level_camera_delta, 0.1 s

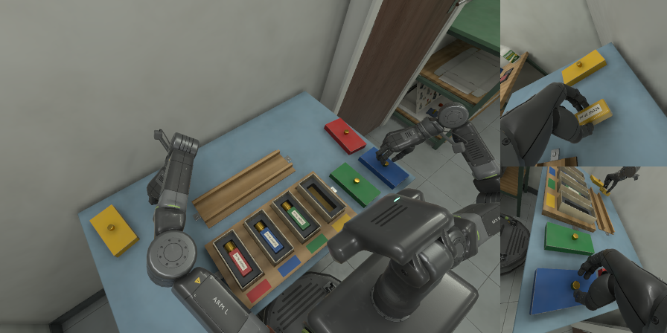R 487 722 492, 0 100 0, -100 0 -9, 27, tips 15 26 124, 23 68 125, 6 68 125, -10 40 66, -22 39 60. L -294 733 368, -10 99 10, 69 0 73, 27, tips 15 -26 124, 23 -69 125, 6 -69 125, -9 -40 60, -21 -40 54. Base. Camera 1586, -1 84 54, 100 1 0

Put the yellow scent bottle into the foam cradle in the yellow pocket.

R500500500500500500501t500500500i500499500m500500500r500500500l500500500 L517465499500512500485t501485496i500507498m500507498r499499497l500500498 B500500500
